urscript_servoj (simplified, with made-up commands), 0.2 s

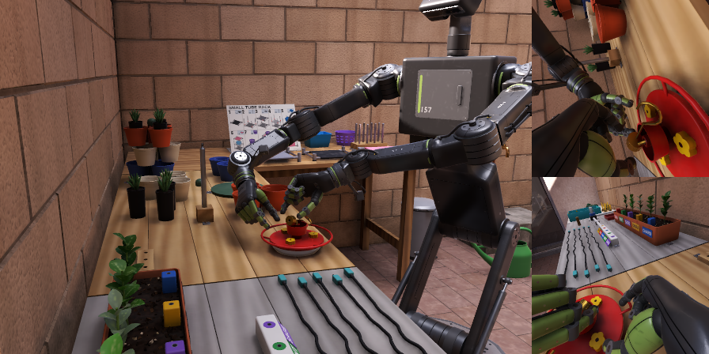R joints 57 35 -64 39 129 -59 -32, 593 -224 68, -26 66 -71, 93 38 1, 36, tips 15 12 124, 15 82 125, 6 44 75, -10 40 66, -22 40 59. L joints 67 1 -100 74 4 -38 12, 567 -169 100, 83 3 -56, -4 100 0, 26, tips 15 -18 124, 15 -75 125, 6 -44 75, -10 -40 66, -21 -39 60. Torso joints 432. Base. Camera 1415 611 469, -67 -70 -23, -72 69 0
right: servoj([0.9896, 0.6130, -1.1097, 0.6857, 2.2448, -1.0352, -0.5634])
right: rq_move(160)
right: set_thumb([0.015, 0.012, 0.124])
right: set_index([0.015, 0.082, 0.125])
right: set_middle([0.006, 0.044, 0.075])
right: set_ring([-0.010, 0.040, 0.066])
right: set_little([-0.022, 0.040, 0.059])
left: servoj([1.1748, 0.0092, -1.7388, 1.2965, 0.0679, -0.6546, 0.2115])
left: rq_move(185)
left: set_thumb([0.015, -0.018, 0.124])
left: set_index([0.015, -0.075, 0.125])
left: set_middle([0.006, -0.044, 0.075])
left: set_ring([-0.010, -0.040, 0.066])
left: set_little([-0.021, -0.039, 0.060])
set_torso([0.432])
set_base([0.000, 0.000, 0.0000])

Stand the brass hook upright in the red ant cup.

right: set_little([-0.021, 0.040, 0.059])
left: servoj([1.1421, 0.0004, -1.7392, 1.2544, 0.0321, -0.6129, 0.2157])
left: rq_move(184)
left: set_thumb([0.015, -0.019, 0.124])
left: set_index([0.015, -0.076, 0.125])
left: set_ring([-0.011, -0.040, 0.066])
